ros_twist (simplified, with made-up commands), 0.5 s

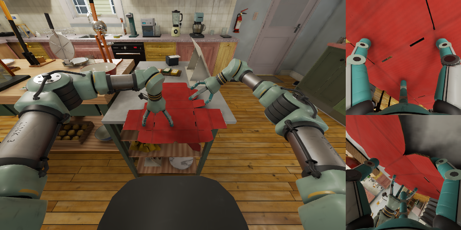R 680 -132 911, 12 69 -72, -93 -19 -33, 116, tips 0 -65 146, 58 34 146, -56 33 146. L 555 77 855, 13 0 -99, 99 -1 13, 142, tips 0 82 146, 71 -41 147, -71 -41 146. Base. Head 0 42. Camera 109 -1 1284, 74 0 -67, 0 -100 0

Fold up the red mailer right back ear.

right_twist: {linear: {x: -0.002, y: 0.123, z: 0.030}, angular: {x: 0.00, y: 0.00, z: 0.00}}
right_gripper: {position: 0.113}
right_thumb: {thumb_x: 0.000, thumb_y: 0.000, thumb_z: 0.000}
right_index: {index_x: -0.005, index_y: -0.003, index_z: 0.002}
right_middle: {middle_x: 0.000, middle_y: 0.000, middle_z: 0.000}
left_twist: {linear: {x: 0.004, y: -0.001, z: -0.008}, angular: {x: 0.00, y: 0.20, z: 0.00}}
left_gripper: {position: 0.133}
left_thumb: {thumb_x: 0.000, thumb_y: 0.000, thumb_z: 0.000}
left_index: {index_x: 0.000, index_y: 0.000, index_z: 0.000}
left_middle: {middle_x: 0.002, middle_y: -0.001, middle_z: -0.001}
cmd_vel: {linear: {x: 0.000, y: 0.000}, angular: {z: 0.000}}
head: {pan: 0.00, tilt: 0.00}
